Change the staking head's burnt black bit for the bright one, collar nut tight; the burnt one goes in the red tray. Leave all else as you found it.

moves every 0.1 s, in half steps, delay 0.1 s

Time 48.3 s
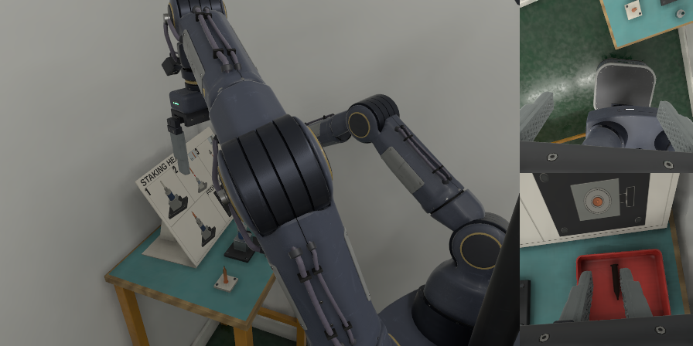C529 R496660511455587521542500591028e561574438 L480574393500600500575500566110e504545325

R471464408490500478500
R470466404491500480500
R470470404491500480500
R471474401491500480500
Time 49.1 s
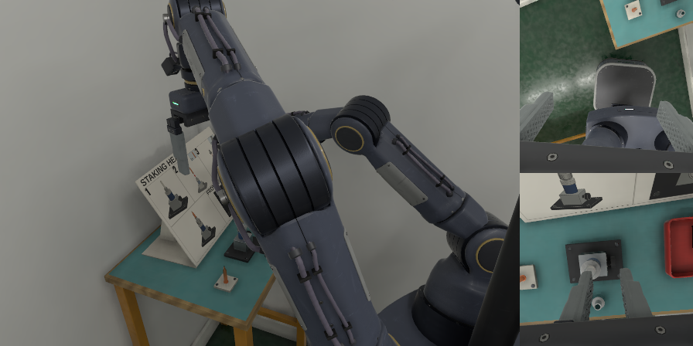C529 R483649470484598508543499590028e548570413 L480574393500600500575500566110e504545325

R474502399490500482500e467522455
R475508400492500481500
R474526406493500486500
R478546418494500492500
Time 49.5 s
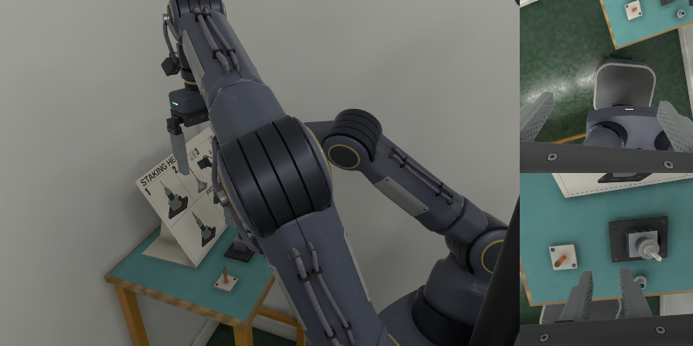C529 R477650448497600502543499590028e542575403 L480574393500600500575500566110e504545325

R482564432497500495500
R487570449
R491560465
R494540477
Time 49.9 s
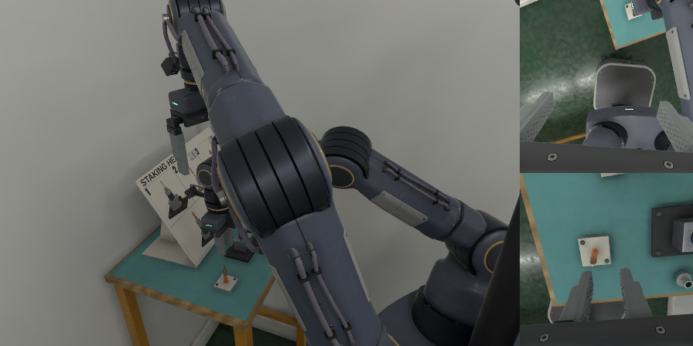C529 R473664435501600500543500590028e537580398 L480574393500600500575500566110e504545325

R500518490
hold
hold
hold
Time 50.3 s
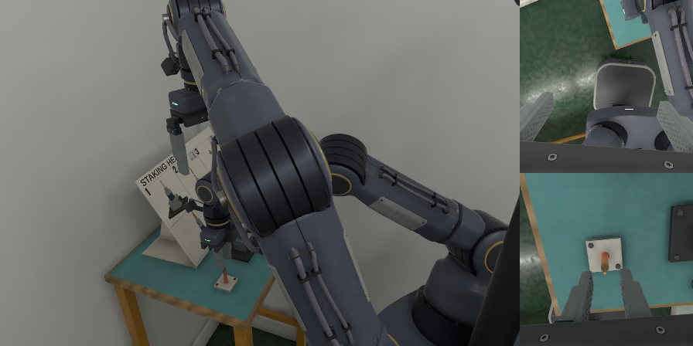C529 R473668433500600500543500590028e537581397 L480574393500600500575500566110e504545325

R502512499
R502530499
R502544499
R501546497
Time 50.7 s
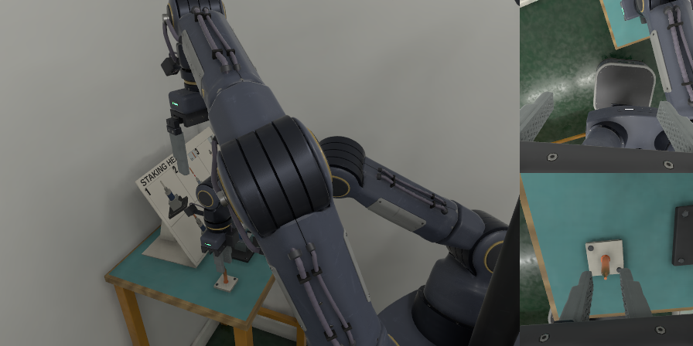C529 R473674433500600500543500590028e535584398 L480574393500600500575500566110e504545325

R501540497
R502532499
R503520501e492514496
R503508501
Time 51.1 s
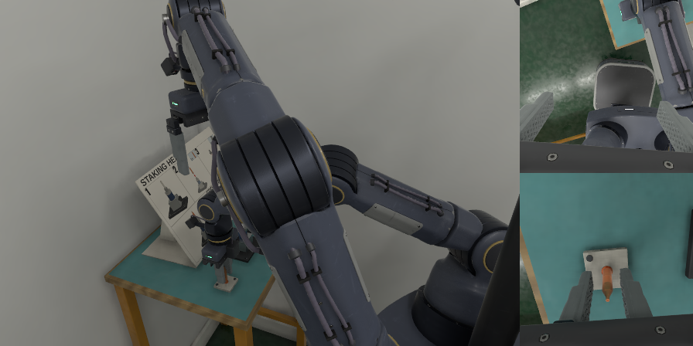C529 R472681433500600500543500590028e533587398 L480574393500600500575500566110e504545325

hold
hold
R502500499500498500479
hold
R503498501
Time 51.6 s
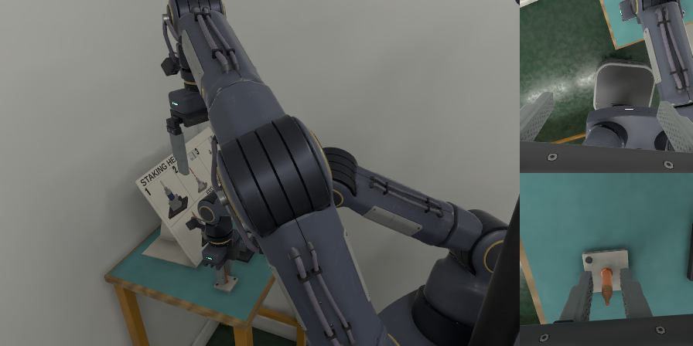C529 R472682432500600500542500591028e533588397 L480574393500600500575500566110e504545325

hold
hold
hold
hold
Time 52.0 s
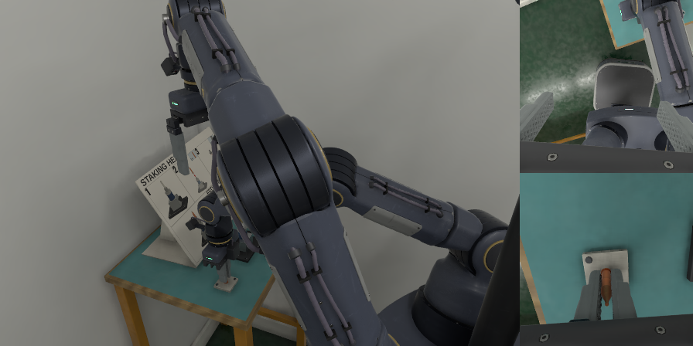C529 R472682433500600500542500591009e533588398 L480574393500600500575500566110e504545325

hold
R502498499500500500497
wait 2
R502480499
R502460499
R502442499
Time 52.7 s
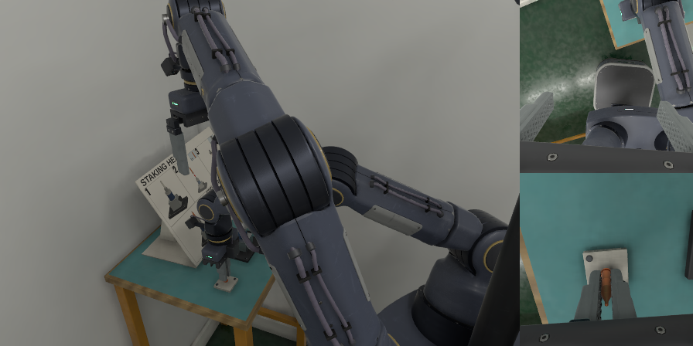C529 R472678433500600500542500591009e534586397 L480574393500600500575500566110e504545325

R503428501
R505410504
R506402513
R515408536
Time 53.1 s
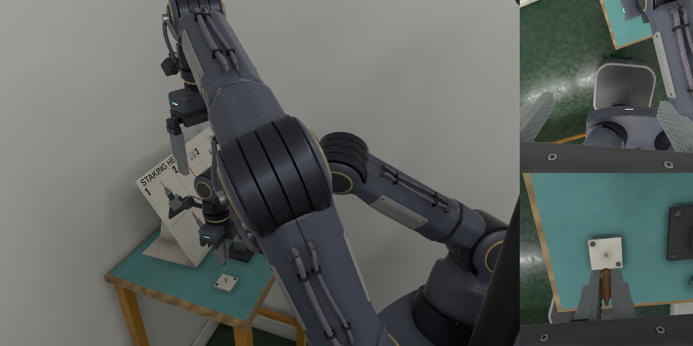C529 R473660434500600500542500591009e538578398 L480574393500600500575500566110e504545325

R524426563
R529448584
R532468597e509506552
R531478595
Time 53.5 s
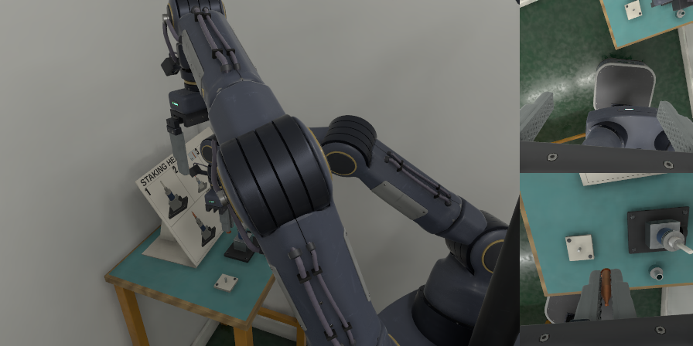C529 R478648450500600500542500591009e542576407 L480574393500600500575500566110e504545325

R532482592
R528490576
R521502556
R512516531
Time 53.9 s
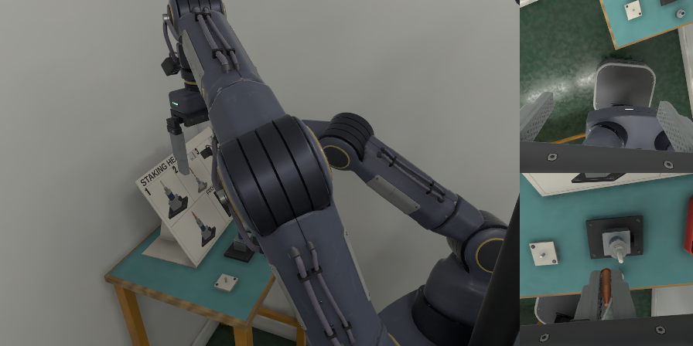C529 R483646467500600500542500591009e543578417 L480574393500600500575500566110e504545325

R506524513
R504518502
hold
R502498499
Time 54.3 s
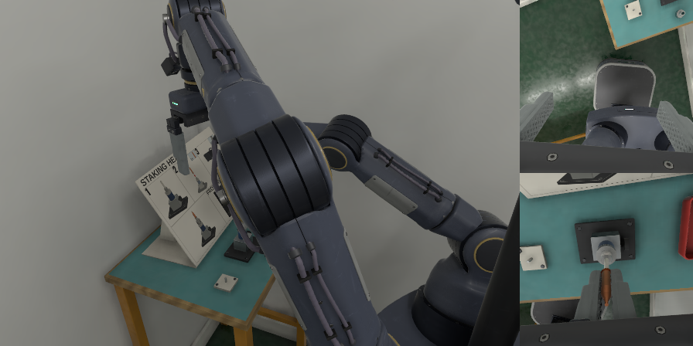C529 R484650469500600500542500591009e543580419 L480574393500600500575500566110e504545325

hold
hold
R500502500
R500504500
R501506502
